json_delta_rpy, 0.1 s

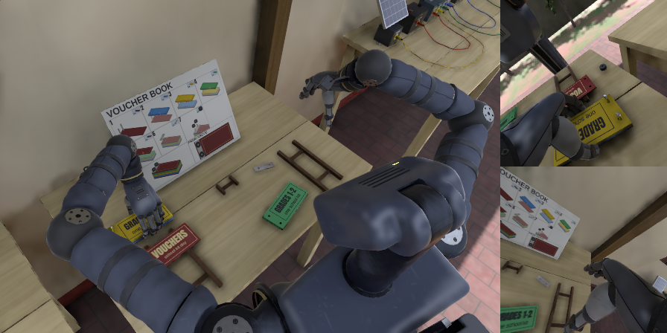R 480 -233 312, 0 0 -100, 100 0 0, 96, tips 15 -12 123, 21 106 124, 4 106 125, -13 107 122, -28 104 102. L 513 269 32, 1 11 -99, 98 21 3, 69, tips 15 -4 124, 21 -87 126, 4 -88 125, -12 -88 122, -27 -82 109. Base. Camera -34 313 928, 52 -37 -77, -47 -88 10

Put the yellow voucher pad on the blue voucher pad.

{"left": {"position": {"x": -0.5, "y": 0.0, "z": -0.1}, "grip": 0.77, "thumb": {"thumb_x": 0.0, "thumb_y": 2.1, "thumb_z": -0.1}, "index": {"index_x": 0.0, "index_y": -2.3, "index_z": 0.0}, "middle": {"middle_x": -0.2, "middle_y": -2.2, "middle_z": 0.0}, "ring": {"ring_x": -0.2, "ring_y": -2.1, "ring_z": 0.0}}}
